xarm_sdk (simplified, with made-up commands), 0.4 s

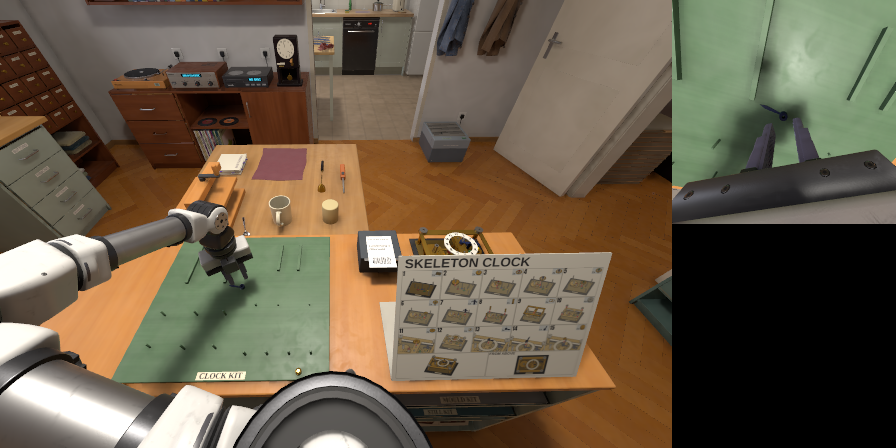R 647 255 64, -1 -2 -100, 48 -88 1, 26. Base. Camera 251 -2 662, 70 -2 -71, -3 -100 0
arm.set_servo_cartesian([647.0, 254.7, 63.5, 179.4, 0.7, 28.5])
arm.set_gripper_position(202)
base.move(0.0, 0.0, 0.0)

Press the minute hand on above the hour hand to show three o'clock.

arm.set_servo_cartesian([646.6, 254.7, 27.2, 179.4, 0.7, 28.4])
base.move(0.0, -0.2, 0.0)
